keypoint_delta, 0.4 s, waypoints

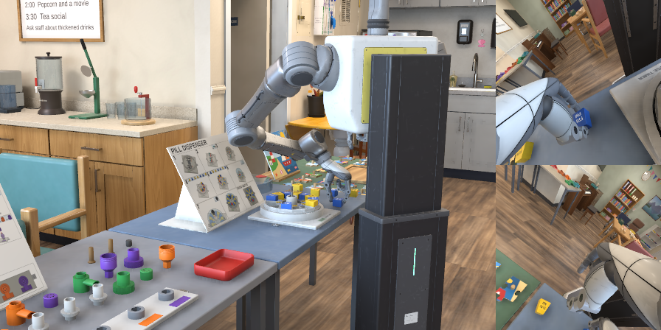R 441 397 2365, 0 100 0, 92 0 -40, 35, tips 13 15 134, 16 86 135, 7 47 80, -11 43 71. L 337 568 2211, 0 100 0, -93 0 36, 17, tips 14 -25 134, 16 -72 135, 7 -47 74, -11 -44 65. Base. Camera 600, 0 20 98, 100 0 0

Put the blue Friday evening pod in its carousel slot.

R500500500t500500500i500500500m500500500r500500499 L460434476517499503481499499t500489498i501510498m500500495r500498495 B500500500
